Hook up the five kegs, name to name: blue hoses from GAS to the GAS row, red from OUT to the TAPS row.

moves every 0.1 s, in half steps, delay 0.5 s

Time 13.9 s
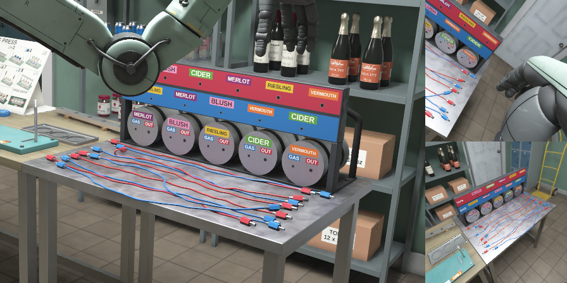C515 R535534549500600500556500583115t519487648i527625649m505626650r484626645e467542511

hold
Rm500498500
Ri497500500m500477498r500488501
Ri495500500m501448482r500451492
Ri493500499m502437455r502431465
Rm502456451r503443438
Rm502482466r504475447
Rm501496487r501495472
Rm500498492
Ri500501500m500500494
R493504509t500503501i500497500m500500496
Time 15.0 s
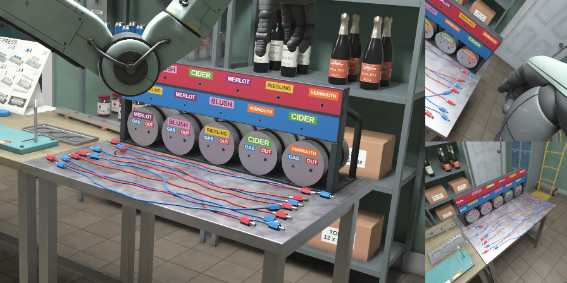C515 R535534549500600500556500583086t519487647i521622649m506562617r484561622e467542511

R484510523502502500500t500507501i500493500
R471520540504504502500t500510501i500491500
R455530559506506502500t500511500i500491500
R442538570506508502500t500510500i500491500
R434540569508508503500t500510500i500490498
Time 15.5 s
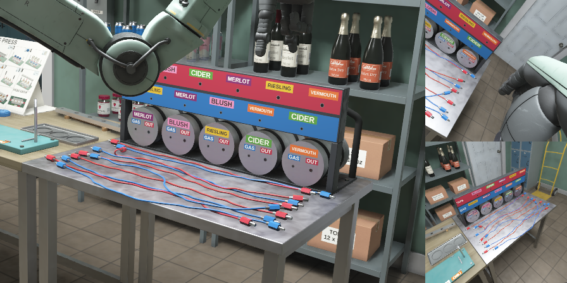C515 R535534549500600500556500583080t520487647i520621650m508552591r487548580e467542511

R429540565508508503500t500510500i500489492
R425540560506508502500t500510495i501490486
R421538556506506504500t501510488i502491484
R418538552506506504500t501509484i502492489
R414538545506506504500t501507485i501491495
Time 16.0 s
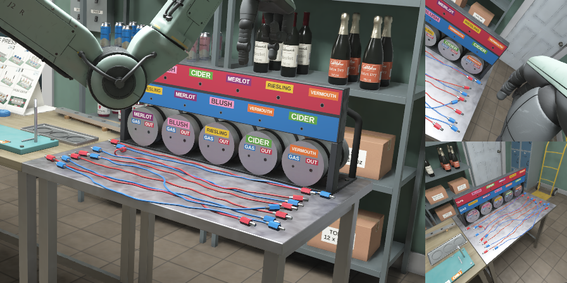C515 R525541562498600504560498580059t520501649i520607650m508553590r487548580e459551517

R410538541506506504500t501508491i501490499
R409536535504506504500t501509496i501495500
R405536529504506504500t501510499i501495500
R404534524504506504500
R402534520504506504500t500502500i500498500
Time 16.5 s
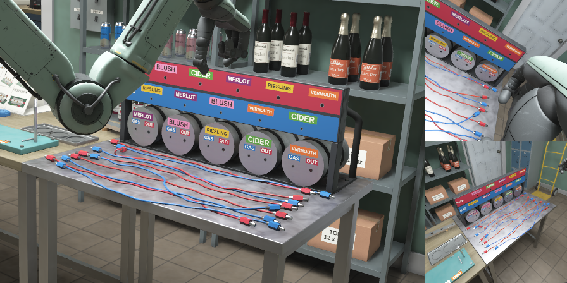C515 R504552579497599510566495575033t521518637i522589632m508553590r487548580e442565524

R402532516504504504500t500501500
R401530514502504504500t500502500
R401530514502504506500t500500499i500497499m500500499r500500499
R401530514504504506500t500501500i500500499m500500501
R401528514504504506500i500501500m500500501
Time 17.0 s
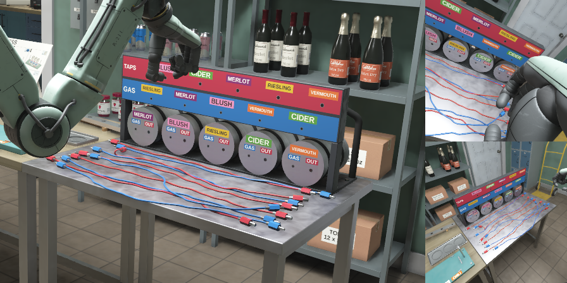C515 R478562588494599515571494570015t522532629i523579631m508553590r487548580e422577524

R401526514502504506500
R400526516502504506500
R400524518504504506500
R398522518504504506500
R398522516502504506500
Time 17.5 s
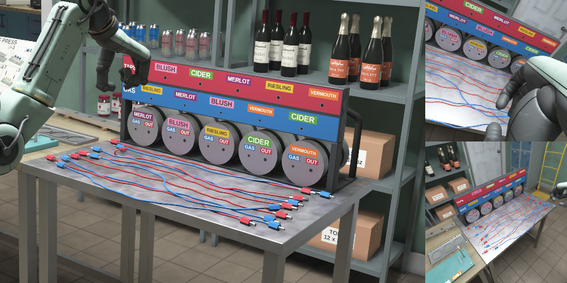C515 R450570592492598518575494566012t522533628i523577630m508552589r487548579e402585518

R400520518504504506500
R398520520504504506500
R400518518501504508500
R406516517503502508500
R422512516504502506500
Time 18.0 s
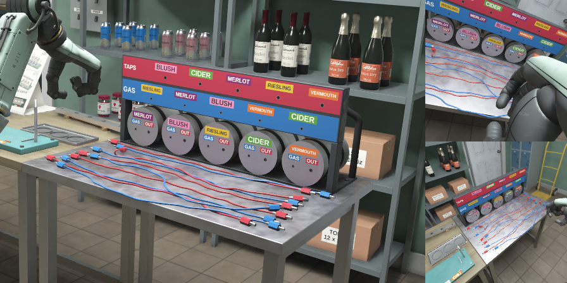C515 R421577597488597521578496563012t522534629i523579630m508552590r487548579e388588509

R445508512
R467504507500500504500
hold
hold
hold
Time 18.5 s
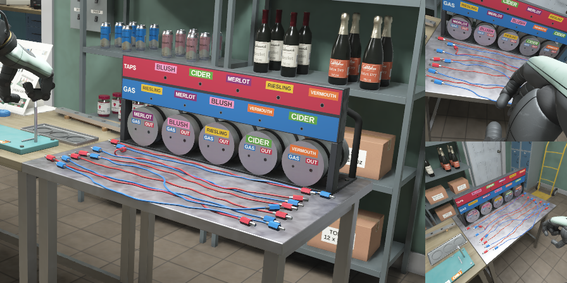C515 R393582602484596524581499559012t522534629i523579630m508552590r487548579e382589505

hold
hold
B505500503
R500500500 B513500507
B522500511
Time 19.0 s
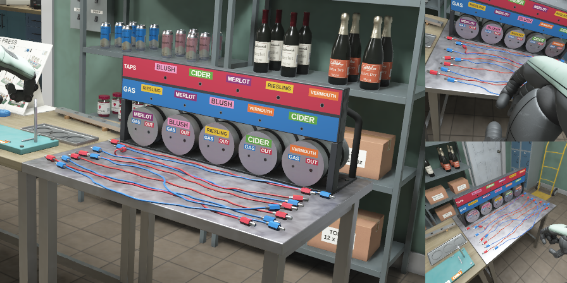C515 R385584604482595525581500558012t522534629i523579630m508552590r487548579e381589506

B531500515
B538501519
B544501523
B550501524
R498500500 B554501526
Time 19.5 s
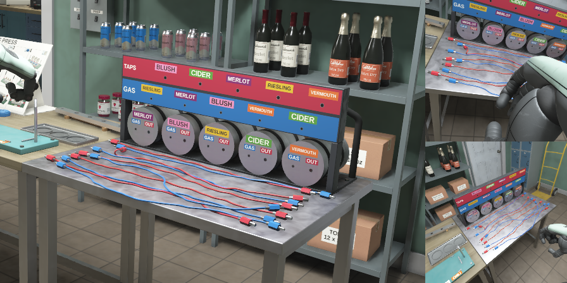C515 R385583605482595525581500559012t522534629i523579630m508552590r487548579e382589508

R500502502 B558502529
B560502530
B560502529
B559502529
B558502528
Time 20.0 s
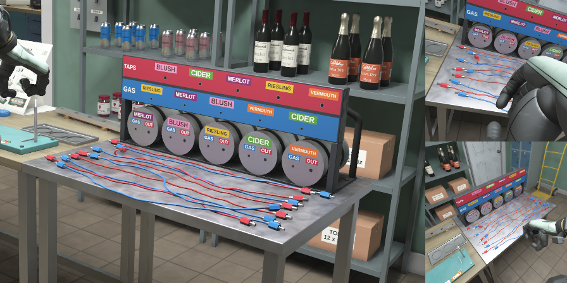C515 R387583625480595523576500565012t522534629i523579630m508552590r487548579e391589527

B555501526
B550501524
B545501522
B539501519
B531501515
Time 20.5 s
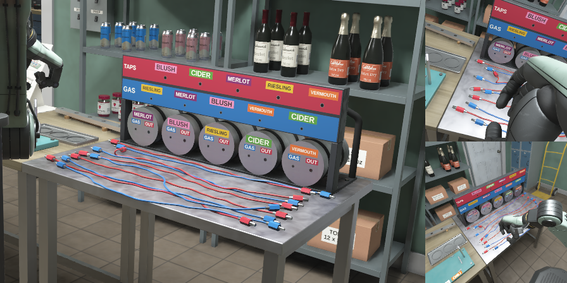C515 R387584654477595521568500574012t522534629i523579630m508552590r487548579e402589558

R500498498 B523501511
B514500506
B506500502
B501500495
B500500482
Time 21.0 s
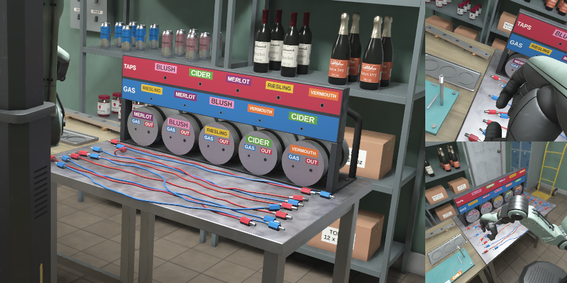C515 R385584680475595518560500580012t522534629i523579630m508552590r487548579e409589586

B500500467
R504500502 B500500456
B500500449
B500500446
B500500448
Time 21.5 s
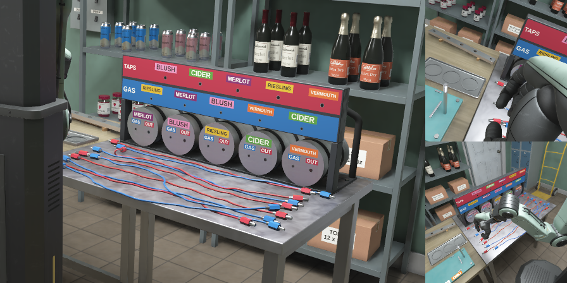C515 R385584685475595518559500580012t522534629i523579630m508552590r487548579e410589590

B500500455
B500500464
B500500476
R498500500
hold
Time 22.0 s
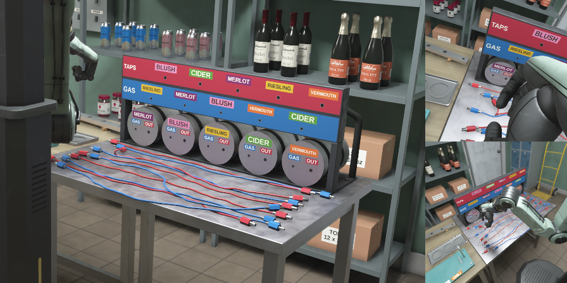C515 R407584687479595522572500569012t522534629i523579630m508552590r487548579e415589589

hold
hold
hold
R500500500
hold
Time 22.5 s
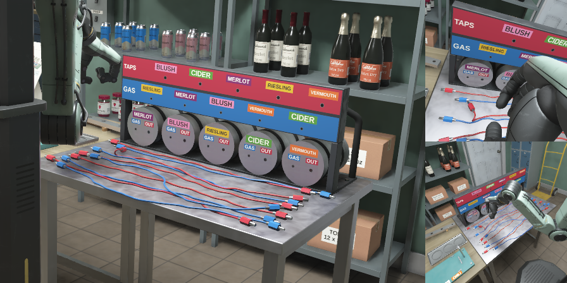C515 R422583686481595524580500560012t522534629i523579630m508552590r487548579e419589588

hold
R499510516502506502500
R497522534504512502500
R496536556506522502500
R496548574508528505500
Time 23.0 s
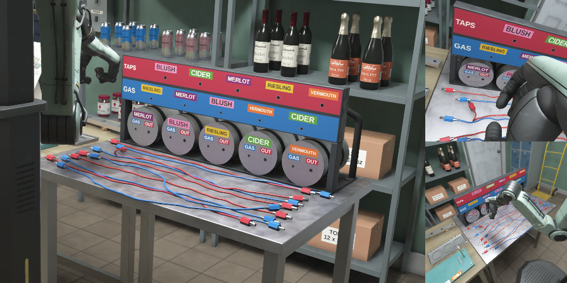C515 R421584686481595524580500560012t522534629i523579630m508552590r487548579e419589589

R493556584508532505500
R493560584508534505500
R494562582510534503500
R496564578510534501500
R496560574508534501500
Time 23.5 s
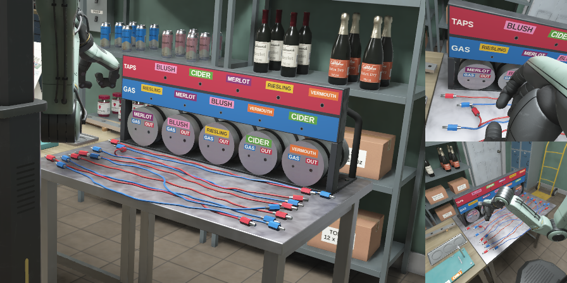C515 R420590696483594530587500550012t522534629i523579630m508552590r487548579e418589591

R498552574508532501500
R500546570506530500500
R503538564504526500500
R503532562504524500500
R504530556504522500500
